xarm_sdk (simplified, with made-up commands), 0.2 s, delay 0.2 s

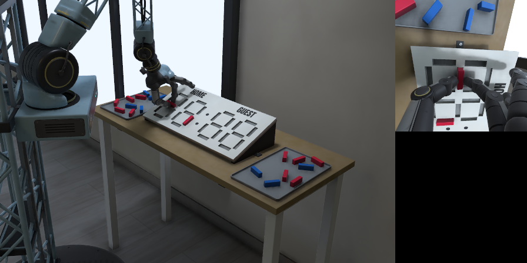R 444 444 87, 35 27 -90, 72 53 44, 10, tips 0 -19 175, 30 110 168, 0 14 179, -30 110 168. Base. Camera 330 -1405 822, 11 90 -43, 99 -12 1
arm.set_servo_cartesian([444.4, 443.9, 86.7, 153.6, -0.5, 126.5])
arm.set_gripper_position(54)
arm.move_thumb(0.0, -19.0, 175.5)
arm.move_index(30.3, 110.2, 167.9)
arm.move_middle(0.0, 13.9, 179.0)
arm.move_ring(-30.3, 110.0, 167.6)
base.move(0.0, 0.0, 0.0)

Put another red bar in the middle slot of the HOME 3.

arm.set_servo_cartesian([445.1, 443.3, 87.5, 153.6, -0.4, 126.4])
arm.set_gripper_position(71)
arm.move_thumb(0.0, -21.0, 175.7)
arm.move_index(30.3, 110.7, 167.3)
arm.move_middle(0.0, 14.9, 179.0)
arm.move_ring(-30.3, 110.1, 167.5)
